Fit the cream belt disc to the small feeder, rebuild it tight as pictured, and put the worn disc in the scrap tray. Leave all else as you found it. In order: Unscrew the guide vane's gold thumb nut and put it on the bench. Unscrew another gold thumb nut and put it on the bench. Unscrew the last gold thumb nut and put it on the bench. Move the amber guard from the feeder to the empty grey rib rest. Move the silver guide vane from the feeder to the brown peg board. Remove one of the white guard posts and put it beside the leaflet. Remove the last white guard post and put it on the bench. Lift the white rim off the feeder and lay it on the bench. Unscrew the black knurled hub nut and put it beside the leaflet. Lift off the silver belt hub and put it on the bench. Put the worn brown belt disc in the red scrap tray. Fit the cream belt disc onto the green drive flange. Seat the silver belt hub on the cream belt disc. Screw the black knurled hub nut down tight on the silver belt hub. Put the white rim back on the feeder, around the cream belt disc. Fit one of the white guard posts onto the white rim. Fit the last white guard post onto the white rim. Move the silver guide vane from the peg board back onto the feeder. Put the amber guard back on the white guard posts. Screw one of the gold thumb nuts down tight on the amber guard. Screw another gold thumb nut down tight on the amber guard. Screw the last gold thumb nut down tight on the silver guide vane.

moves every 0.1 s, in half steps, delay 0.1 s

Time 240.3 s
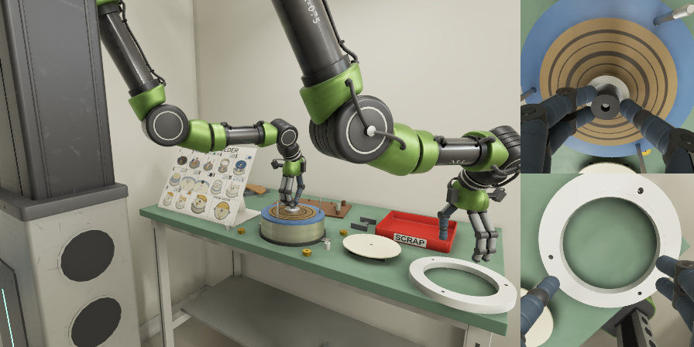C511 R612572417500600500514500401093t500444645i512554647m488555646e532503377 L525570499497600497565504576021t500520646i512482647m488482647e438504449

L496500501498414499500t500488496i500505498m500508498
L496500501500386500500t500490497i500504498m500507498
L494498500500366500500m500508498
L494498498502360501500t500491497
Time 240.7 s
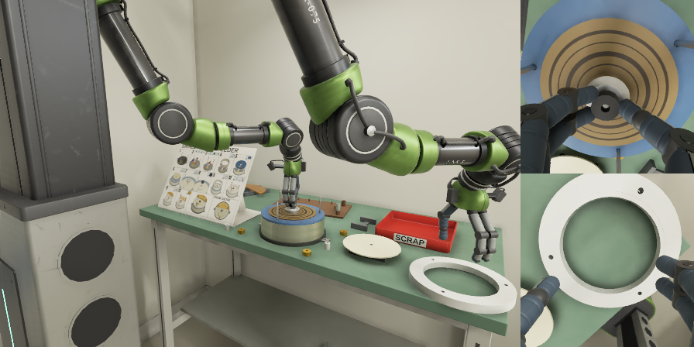C511 R612572417500600500514500401093t500444645i512554647m488555646e532503377 L525570499499600495529505596019t500518645i512483646m488482647e442503450

L494498498502356501500t500489496i500505498m500509497
L494498498501356502500t500488496i500506498m500510497
L494498498499358502500
L494498498499358502500t500489496
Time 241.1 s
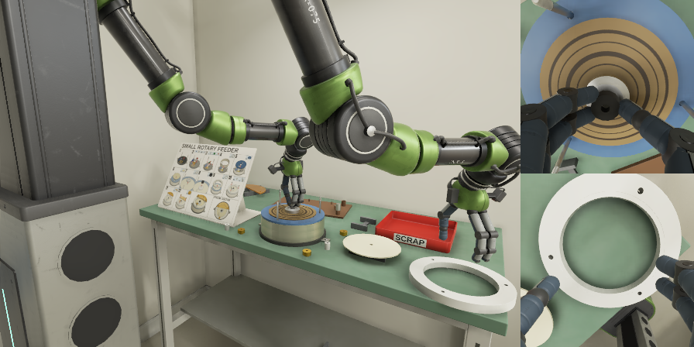C511 R612572417500600500514500401093t500444645i512554647m488555646e531503377 L524570499503600496450505586018t500518645i512483646m488482647e453496453

L495496496499358502500
L495496496499356502500
L495496496498356501500
L497496497498356501500
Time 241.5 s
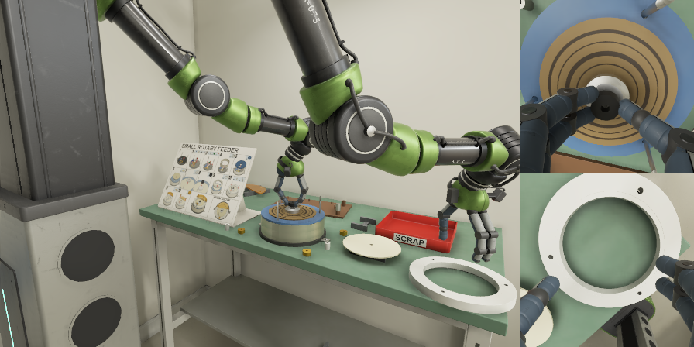C511 R612572417500600500514500401093t500444645i512554647m488555646e531503377 L524570499505600500403505522018t500518645i512483646m488482647e464486460

L497496497498358499500
L497496497498356499500
L497498497498356499500
L497498497497356497500
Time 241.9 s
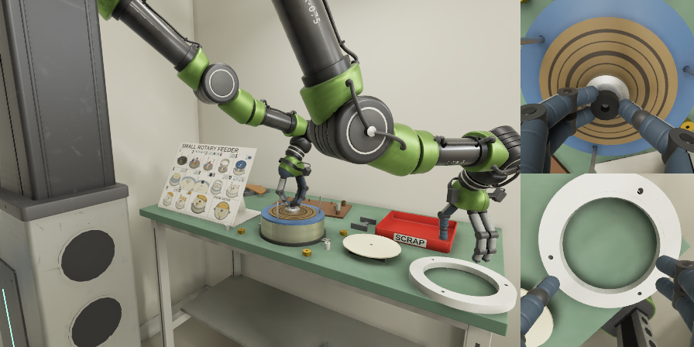C511 R612572417500600500514500401093t500444645i512554647m488555646e531503377 L524570499503600504418505444018t500518645i512483646m488482647e467479467

L499498498497356497500
L498498499497356497500
L498498499499356498500
L498498499499356498500
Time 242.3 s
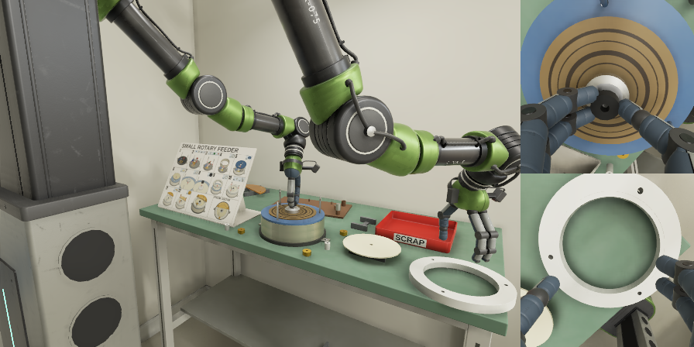C511 R612572417500600500514500401093t500444645i512554647m488555646e531503377 L525570498499600505486505401018t500518645i512483646m488482647e458487467

L501498498499356496500
L500498500499356496500
L500498500499356496500
L498498501501356496500
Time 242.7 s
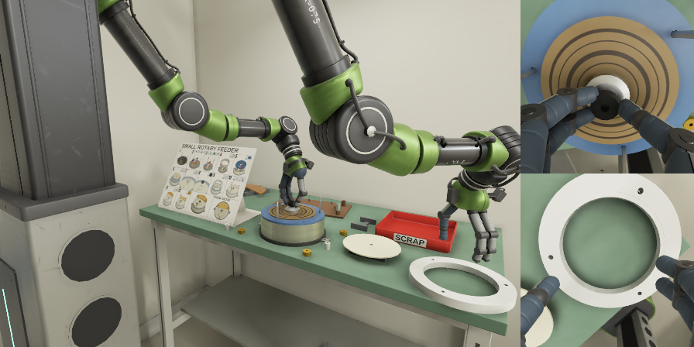C511 R612572417500600500514500401093t500444645i512554647m488555646e531503377 L525570499495600504563506422018t500518645i512483646m488482647e446497461

L498498501501356496500
L498498501503364497500
L500498500502402494500
hold
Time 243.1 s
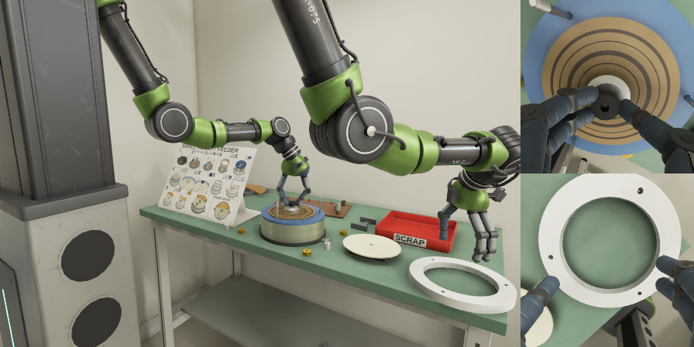C511 R612572417500600500514500401093t500444645i512554647m488555646e531503377 L525570499494600499600506493018t500518645i512483646m488482647e438503454

L500498500503480497500
hold
hold
hold
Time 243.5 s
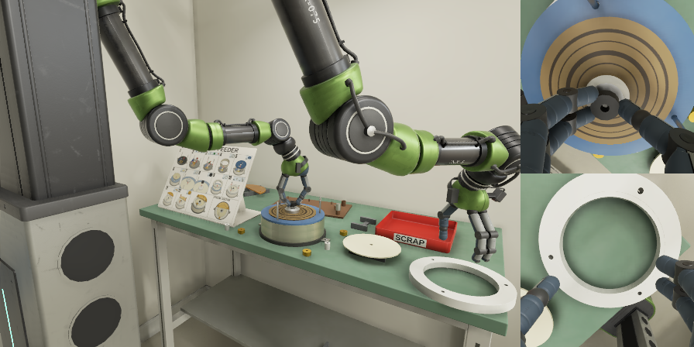C511 R612572417500600500514500401093t500444645i512554647m488555646e531503377 L525570499495600499598505517018t500518645i512483646m488482647e436504452

hold
L496498501500502500500t500495498i500503499m500506498
L496498501500508500500t500501500i500501500m500501500
L496498499500526500500t500501500i500498500m500498500
L496498499500550500500t500502500i500497500m500497500
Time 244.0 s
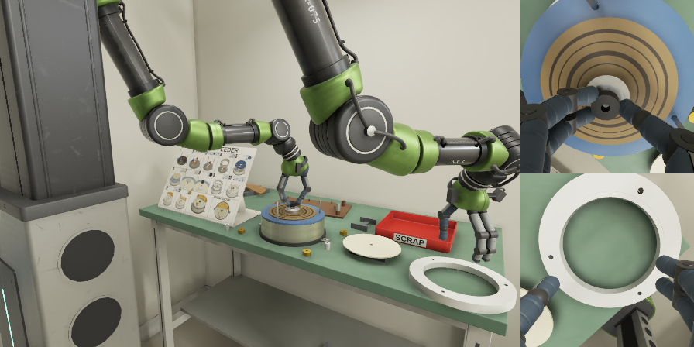C511 R612572417500600500514500401093t500444645i512554647m488555646e531503377 L525570499495600499599505515020t500519645i512483646m488482647e436504452

L497498497500586500500t500502500i500496500m500495500
L497498497498614499500t500505500i500494500m500494500
L497498497498634499500t500505500m500496500
L499496498499640498500
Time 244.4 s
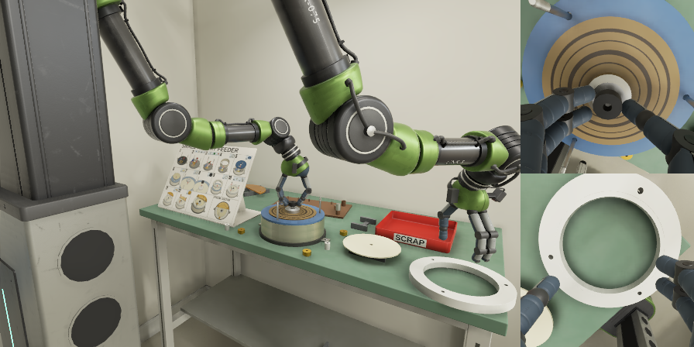C511 R612572417500600500514500401093t500444645i512554647m488555646e531503377 L525570499494600502597506475028t500523646i512479646m488477647e438503455

L499496498499644498500t500501500
L497496497498644499500
L496496499498644499500
L494496498498642501500
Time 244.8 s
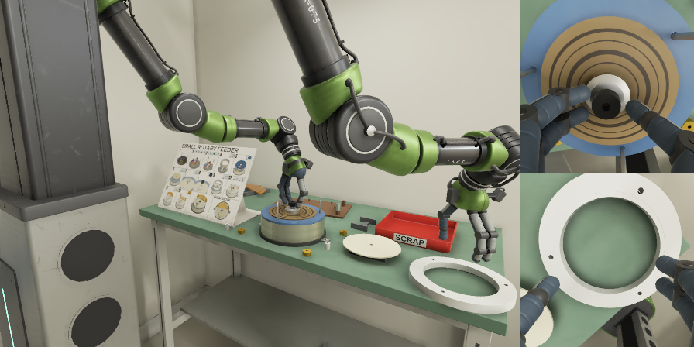C511 R612572417500600500514500401093t500444645i512554647m488555646e531503377 L525570499498600505547506412034t500526646i512476646m488475647e447496462

L494496498498642501500
L494496498499642502500
L492496498499644502500
L492496500499644502500
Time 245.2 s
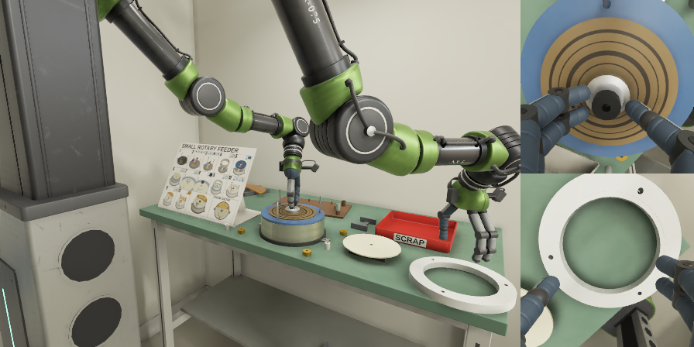C511 R612572417500600500514500401093t500444645i512554647m488555646e531503377 L525570499502600505467505406034t500526646i512476646m488475647e460486468

L492496500499644502500
L494496500501644502500
L494496500502644501500
L494498500502644501500
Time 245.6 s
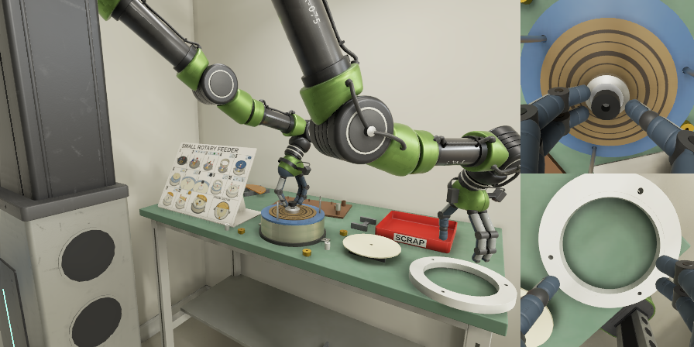C511 R612572417500600500514500401093t500444645i512554647m488555646e531503377 L524570499505600501408505460034t500526646i512476646m488475647e467479467

L495498503502644501500
L498498501504644501500
L497498503504644499500
L498498501502644499500
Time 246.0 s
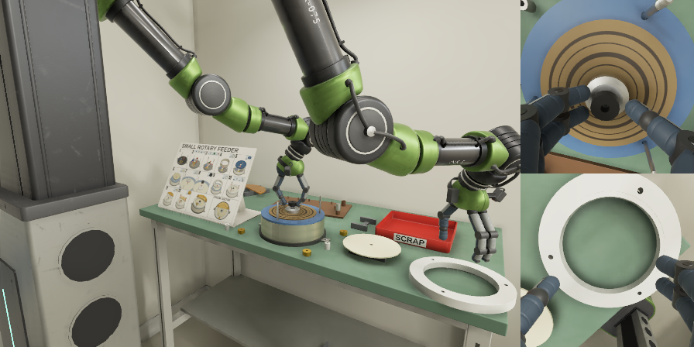C511 R612572417500600500514500401093t500444645i512554647m488555646e531503377 L524570499504600497409505541034t500526646i512476646m488475647e462488459

L498498501502644499500
L499498502502644499500
L500498500502644499500
L500498500503644497500
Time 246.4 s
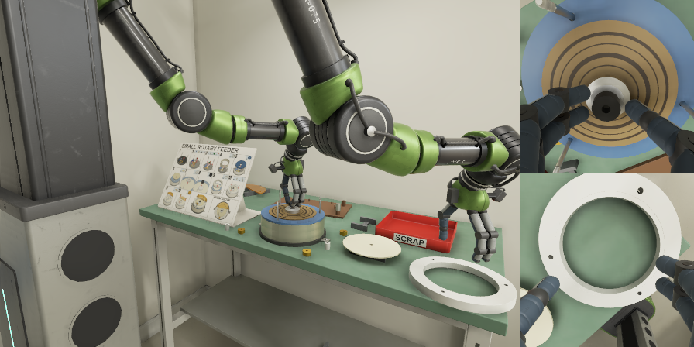C511 R612572417500600500514500401093t500444645i512554647m488555646e531503377 L524570499501600494469506595034t500526646i512476646m488475647e450498452

L500498500501644496500
L500498500501636496500
L501496502503596497500
L501496502502552494500
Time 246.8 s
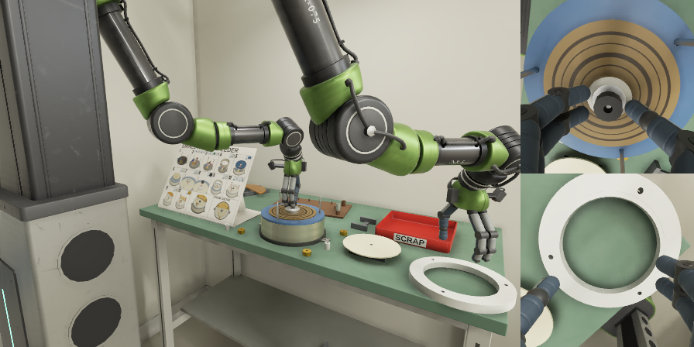C511 R612572417500600500514500401093t500444645i512554647m488555646e532503377 L524570499496600495549506587034t500526646i512476646m488475647e440504449

L499498502501518496500
hold
hold
hold
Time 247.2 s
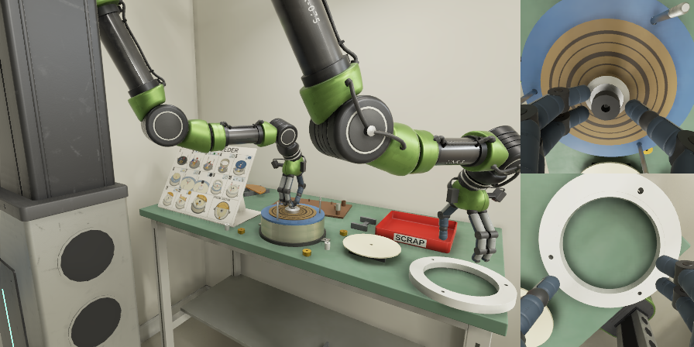C511 R612572417500600500514500401093t500444645i512554647m488555646e532503377 L525570499497600497568504574034t500526646i512476646m488475647e437505449

L496498499500498500500t500494500i500504501m500506500
L496498499500496500500
Lt500494500i500505500m500506500
L498500499500496500500t500494500i500506500m500506500
L498500499500496500500t500499500i500506500m500506500
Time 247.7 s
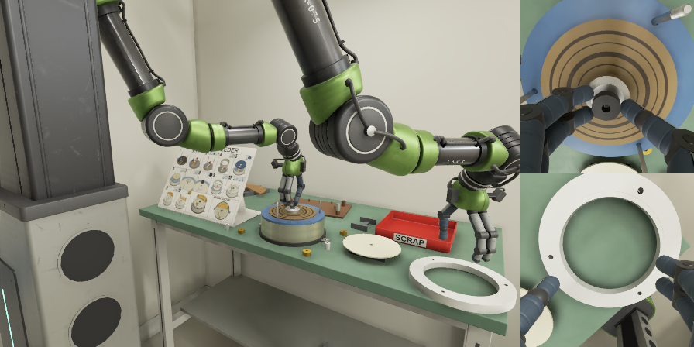C511 R612572417500600500514500401093t500444645i512554647m488555646e532503377 L525569499497600497566504575024t500521646i512479647m488480647e437505449

L498500499500490500500i500506500m500501500
L496498499500472500500t500496498i500502499m500504498
L496498499500448500500t500491497i500503498m500506497
L496500499500416500500t500487496i500506498m500510497
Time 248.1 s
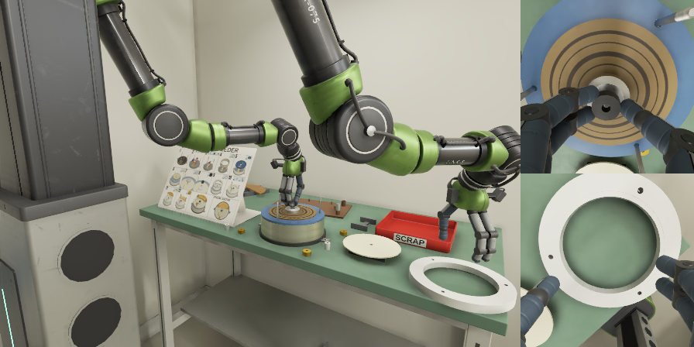C511 R612572417500600500514500401093t500444645i512554647m488555646e532503377 L525570499497600497562504579021t500520646i512484647m488482647e438504449

L496498501500386500500t500487496i500507498m500510497
L496498499500368500500
L494498498502358501500
L494498498502356501500i500507497m500511496
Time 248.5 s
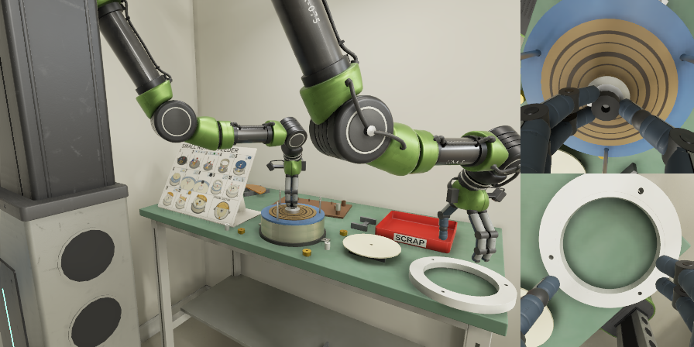C511 R612572417500600500514500401093t500444645i512554647m488555646e532503377 L525570499500600495510505599018t500518645i512484647m488482647e444501450

L494498498502356501500
L494498498499358502500
L494498498499358502500
L494496498499356502500
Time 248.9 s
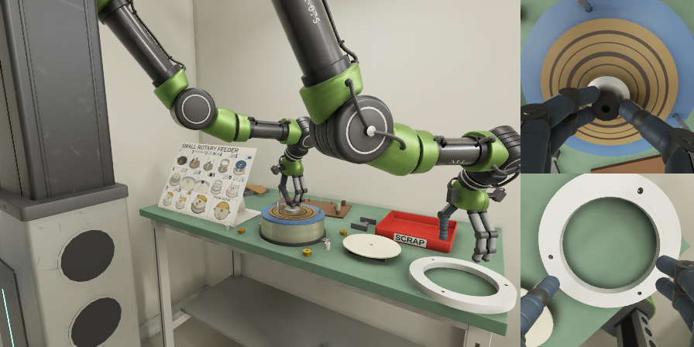C511 R612572417500600500514500401093t500444645i512554647m488555646e531503377 L524570499504600497433505574018t500518645i512485646m488482647e456494454

L494496498499356502500
L494496498498356501500
L495496496498356501500
L495496496498356501500
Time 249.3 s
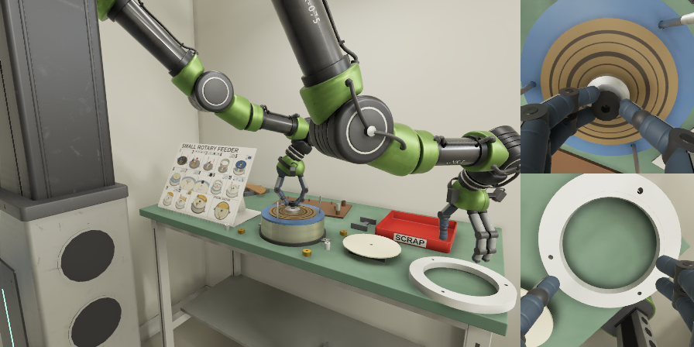C511 R612572417500600500514500401093t500444645i512554647m488555646e531503377 L524570499505600501400505502018t500518645i512484646m488482647e466483462

L495496496498356501500
L495496496496356499500
L497498497497356497500
L497498497497356497500
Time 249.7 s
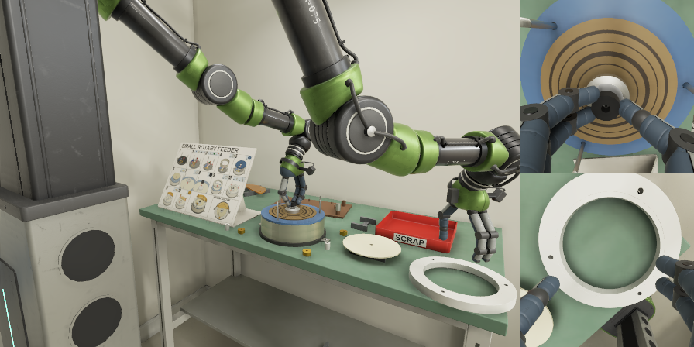C511 R612572417500600500514500401093t500444645i512554647m488555646e531503377 L525570499502600505431505428018t500518645i512484646m488482647e465480468

L497498497499356498500
L497498497499356498500
L498498499499356498500
L498498499497356497500
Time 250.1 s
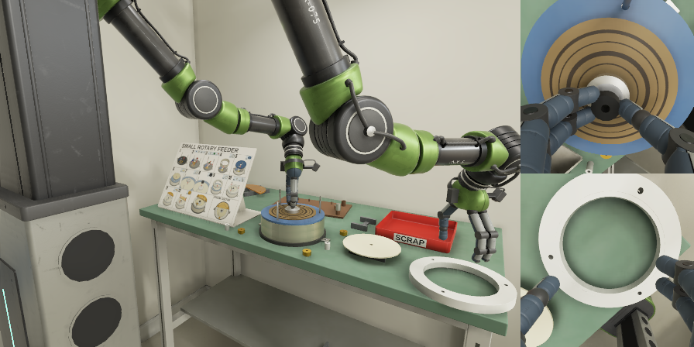C511 R612572417500600500514500401093t500444645i512554647m488555646e531503377 L525569499499600506507506400018t500518645i512484646m488482647e454490466

L498498499499356498500
L498498499499356496500
L498498499501356496500
L498498501501356496500
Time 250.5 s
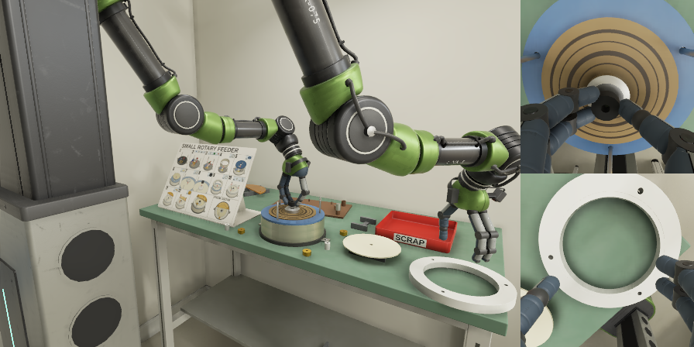C511 R612572417500600500514500401093t500444645i512554647m488555646e531503377 L525569499495600503578506437018t500518645i512484646m488482647e443499459

L498498501501364496500
L498498499501404496500
L500498500501448496500
hold
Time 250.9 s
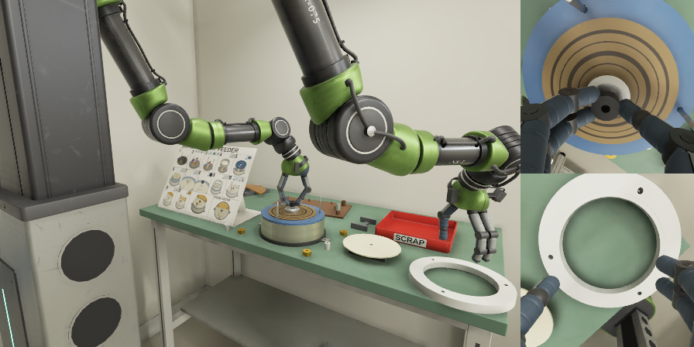C511 R612572417500600500514500401093t500444645i512554647m488555646e531503377 L525569499495600499599505508018t500518645i512484646m488482647e437504453

L498498499
hold
hold
Lt500494498i500503499m500506498
L496498499500506500500t500501500i500501500m500501500
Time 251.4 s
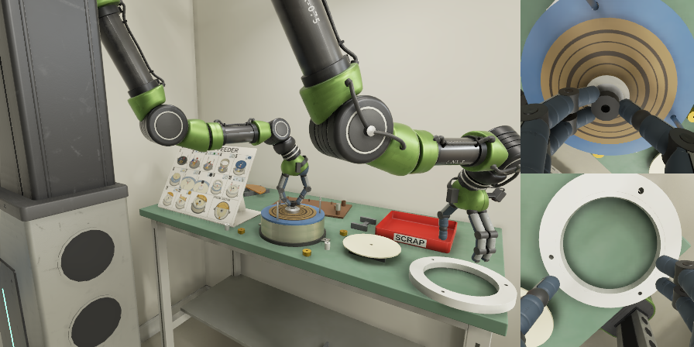C511 R612572417500600500514500401093t500444645i512554647m488555646e532503377 L525569499496600499599504516018t500518645i512484646m488482647e436504452

L496498499500526500500t500502500i500499500m500499500
L496498499500550500500t500503500i500497500m500497500
L497498497500586500500t500503500i500496500m500496500
L497498497500614500500t500505500i500493500m500494500
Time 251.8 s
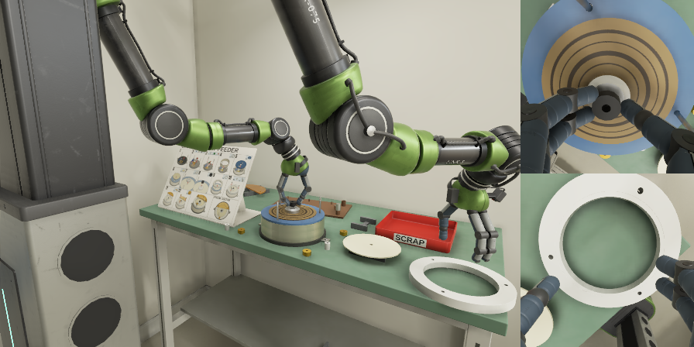C511 R612572417500600500514500401093t500444645i512554647m488555646e531503377 L525569499495600500600505504023t500521646i512482646m488481647e436504453

L497498497501634498500t500505500
L498496499499640498500t500503500
L499498498498644499500
L496496499498644499500t500499500
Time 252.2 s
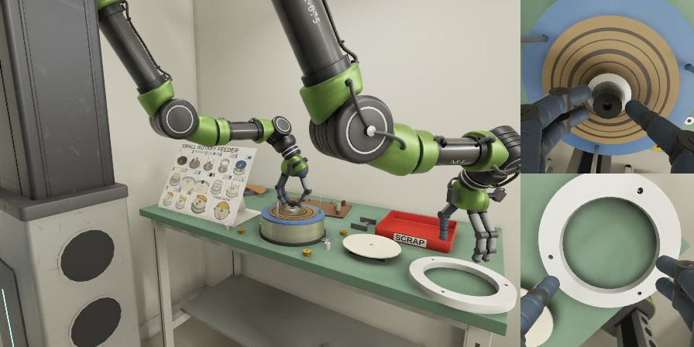C511 R612572417500600500514500401093t500444645i512554647m488555646e532503377 L525570498496600504579505439034t500527646i512476647m488475647e442500458

L496496499498644499500
L494496498498644501500
L494496498498642501500
L494496498499642502500
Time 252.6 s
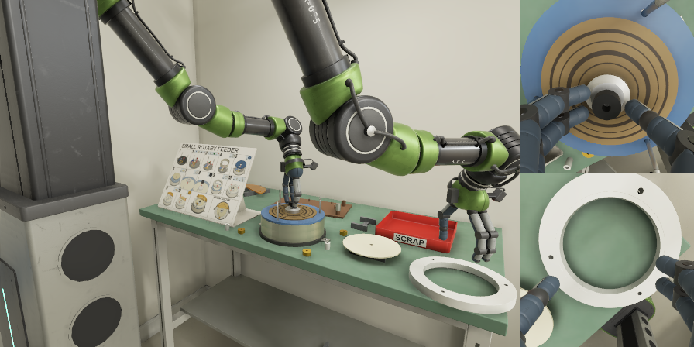C511 R612572417500600500514500401093t500444645i512554647m488555646e531503377 L525570499500600505508505400033t500526646i512476647m488475647e453491466

L492496498499642502500
L492496498499644502500
L492496498499644502500
L494496500501644502500
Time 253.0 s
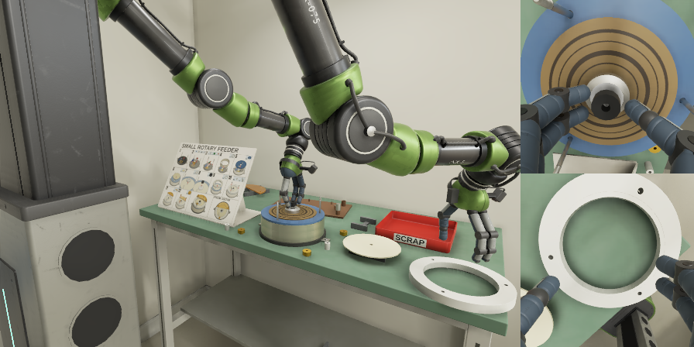C511 R612572417500600500514500401093t500444645i512554647m488555646e531503377 L524570499504600503432505427033t500526646i512476647m488475647e465481468

L494496500502644501500
L493498502502644501500
L495498503502644501500
L497498503502644501500
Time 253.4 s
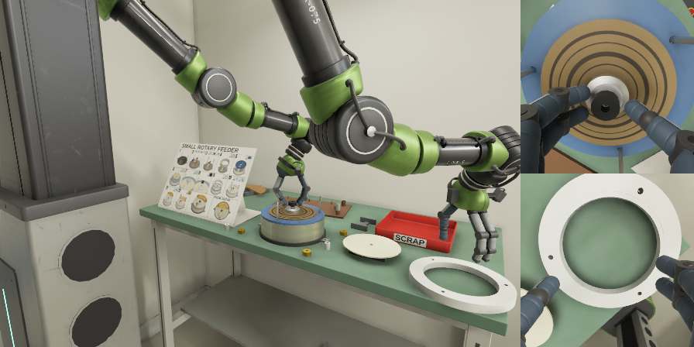C511 R612572417500600500514500401093t500444645i512554647m488555646e531503377 L524569499505600499400505501033t500526646i512476647m488475647e465483463

L498498501502644501500
L498498501502644499500
L498498501502644499500
L498498501502644499500
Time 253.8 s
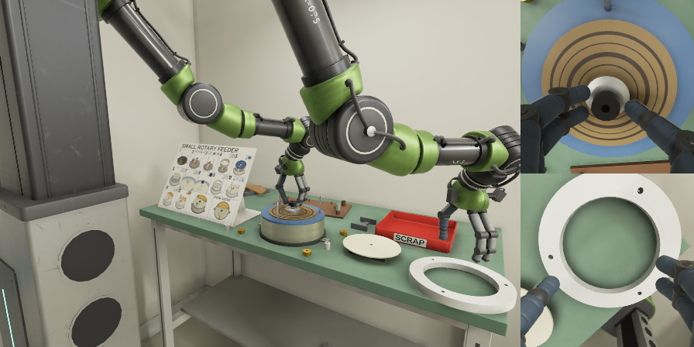C511 R612572417500600500514500401093t500444645i512554647m488555646e531503377 L524569499503600495433506574033t500526646i512476647m488475647e457493455

L500498500502644499500
L500498500503644497500
L500498500501644496500
L500498500501636496500
